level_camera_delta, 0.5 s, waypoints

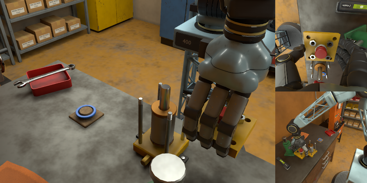R 161 332 365, 0 100 0, -62 0 -78, 97, tips 0 -62 176, 30 59 178, 0 59 178, -30 59 178. Base. Camera 1398, 0 58 81, 100 0 0

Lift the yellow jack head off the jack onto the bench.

R520609484499500500485t500539495i500478499m500478499r500478499 B500500500
